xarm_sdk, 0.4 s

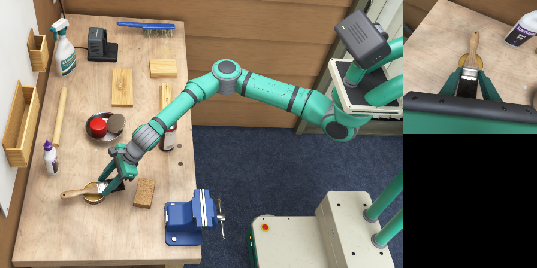R 865 83 933, 51 14 -85, 27 -96 0, 50. Camera 764 946 2319, -15 -62 -77, -99 7 13
arm.set_servo_cartesian([864.9, 83.3, 932.7, 180.0, -32.1, 15.8])
arm.set_gripper_position(331)

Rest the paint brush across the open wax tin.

arm.set_servo_cartesian([865.0, 82.6, 926.9, 180.0, -32.1, 15.8])
arm.set_gripper_position(411)
